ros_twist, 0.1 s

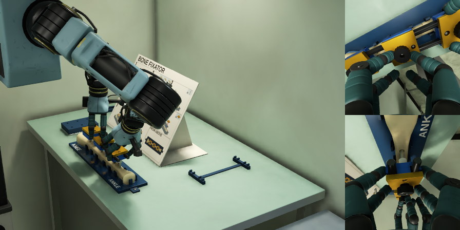R 301 -26 89, -4 59 -81, -100 0 5, 48, tips 18 -31 131, 19 34 131, -19 29 130, -19 -28 130. L 280 82 113, -7 3 -100, -42 -91 0, 21, tips 18 18 131, 19 -19 131, -19 -13 130, -19 14 130. Base. Camera -315 -1367 795, 48 79 -37, 85 -52 0

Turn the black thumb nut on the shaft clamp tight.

right_twist: {linear: {x: 0.000, y: 0.000, z: 0.000}, angular: {x: 0.00, y: 0.00, z: 0.00}}
right_gripper: {position: 0.033}
right_thumb: {thumb_x: 0.000, thumb_y: 0.000, thumb_z: 0.000}
right_index: {index_x: 0.000, index_y: 0.000, index_z: 0.000}
right_middle: {middle_x: 0.000, middle_y: 0.000, middle_z: 0.000}
right_ring: {ring_x: 0.000, ring_y: 0.000, ring_z: 0.000}
left_twist: {linear: {x: 0.035, y: 0.021, z: -0.001}, angular: {x: -0.01, y: -0.01, z: -2.04}}
left_gripper: {position: 0.006}
left_thumb: {thumb_x: 0.000, thumb_y: 0.000, thumb_z: 0.000}
left_index: {index_x: 0.000, index_y: 0.000, index_z: 0.000}
left_middle: {middle_x: 0.000, middle_y: 0.000, middle_z: 0.000}
left_ring: {ring_x: 0.000, ring_y: 0.000, ring_z: 0.000}
cmd_vel: {linear: {x: 0.000, y: 0.000}, angular: {z: 0.00}}
